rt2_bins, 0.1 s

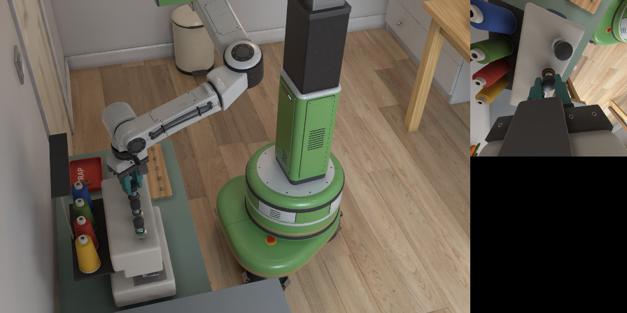R 613 387 1011, 0 0 -100, -90 -43 0, 26. Base. Camera 709 1486 2128, -24 -69 -69, -94 33 0

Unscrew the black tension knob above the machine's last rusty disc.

0 128 128 128 128 128 168 254 128 128 128
